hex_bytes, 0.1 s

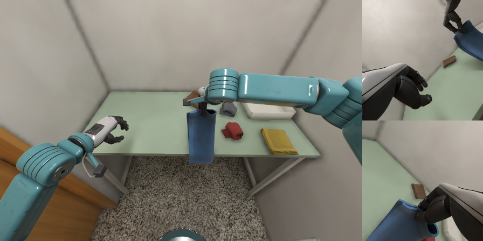R 84 351 395, 0 100 10, 0 -10 100, 1, tips 15 34 126, 22 50 125, 3 50 126. L -216 379 303, 13 87 48, -22 49 -84, 20, tips 15 -29 124, 21 -64 125, 4 -64 125. Base. Head -5 46. Camera 1365, 0 72 69, 100 0 0

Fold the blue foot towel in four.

7FF85584D8187FF801FFF800800800800800800800800800800800800800800800CA5800800800800800800800800800800800800800800
